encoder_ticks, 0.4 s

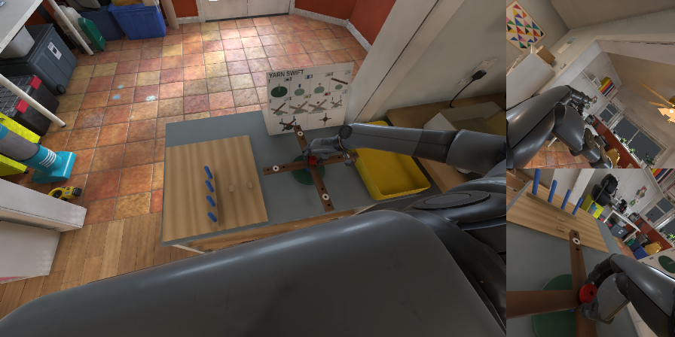R joints 19 80 -56 99 112 -26 -59, 455 -362 97, 1 1 -100, 60 80 1, 30, tips 15 19 123, 25 67 125, 6 65 125, -13 41 57. L joints -14 61 69 133 -138 64 -71, 437 460 772, 99 -13 1, -13 -96 -24, 96, tips 17 13 122, 29 -106 123, 6 -107 125, -18 -107 121. Torso joints 842. Base. Head -13 62. Camera 114 -15 778, 46 -11 -88, -23 -97 0
2269,2958,1407,3173,3324,1752,1382,30,15,19,123,25,67,125,6,65,125,-13,41,57,1886,2740,2831,3566,477,2777,1242,96,17,13,122,29,-106,123,6,-107,125,-18,-107,121,842,0,0,2048,1895,2749

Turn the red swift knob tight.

2260,2995,1294,3250,2832,1948,2010,16,18,30,121,25,60,123,6,59,122,-13,42,57,1886,2740,2833,3568,478,2780,1243,96,17,13,122,29,-106,124,6,-107,125,-18,-107,121,842,0,0,2048,1896,2748
